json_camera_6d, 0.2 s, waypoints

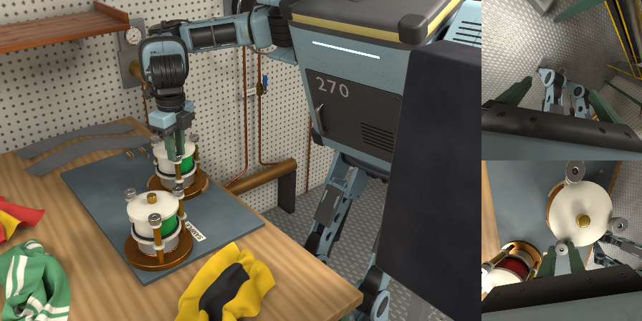R -157 -19 1101, 2 86 51, 53 -45 72, 23. L 389 254 1082, -24 75 62, -88 -43 18, 110. Base. Camera 1487, -3 -86 -51
{"right": {"position": [-0.157, -0.019, 1.101], "rotation": [-0.850, -0.254, 0.461, 0.526, -0.445, 0.725], "gripper": 0.023}, "left": {"position": [0.389, 0.254, 1.082], "rotation": [-0.401, 0.505, -0.764, -0.885, -0.429, 0.180], "gripper": 0.110}, "base": [0.000, 0.000, 0.000]}

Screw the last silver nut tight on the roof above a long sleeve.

{"right": {"position": [-0.157, -0.019, 1.101], "rotation": [-0.851, -0.253, 0.460, 0.524, -0.446, 0.726], "gripper": 0.034}, "left": {"position": [0.389, 0.254, 1.082], "rotation": [-0.401, 0.505, -0.765, -0.885, -0.429, 0.180], "gripper": 0.110}, "base": [0.000, 0.000, 0.000]}
